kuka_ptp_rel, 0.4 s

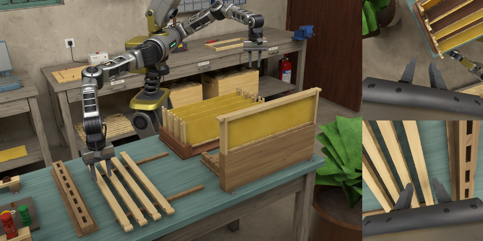R joints 97 120 -115 60 -84 72 -14, 45 -736 85, 0 0 -100, -71 -71 0, 45. L joints 119 3 -121 61 -50 82 142, 525 24 302, 0 0 -100, -100 -9 0, 30. Torso joints 450. Base. Camera 682 -1690 801, -28 86 -42, 96 28 -6

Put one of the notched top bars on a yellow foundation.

R: PTP_REL {A1 9.15, A2 -2.57, A3 -14.53, A4 -6.09, A5 2.61, A6 -6.37, A7 -2.59}
L: PTP_REL {A1 -0.03, A2 0.06, A3 -0.03, A4 0.14, A5 -0.04, A6 -0.12, A7 0.05}
